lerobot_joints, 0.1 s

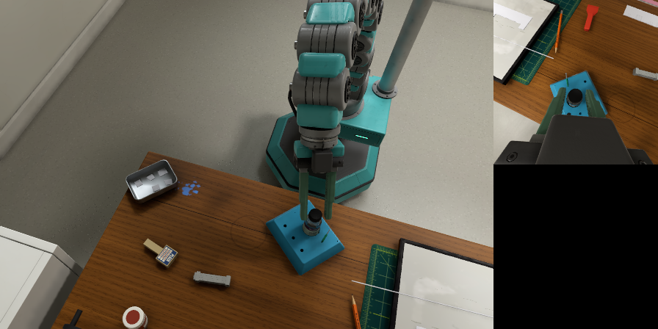R joints -1 7 5 13 6 25 -25, 696 6 97, 54 21 -82, 35 -94 -1, 34. Torso joints 209. Camera 1046 -21 774, -51 -16 -84, -31 95 1
{"j1.pos": -1.3, "j2.pos": 7.0, "j3.pos": 4.7, "j4.pos": 12.8, "j5.pos": 6.1, "j6.pos": 25.1, "j7.pos": -24.7, "grip.pos": 42, "t1.pos": 209.1}

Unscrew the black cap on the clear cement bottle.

{"j1.pos": 5.2, "j2.pos": 6.2, "j3.pos": -4.5, "j4.pos": 13.9, "j5.pos": 5.2, "j6.pos": 23.3, "j7.pos": 6.1, "grip.pos": 42, "t1.pos": 209.0}
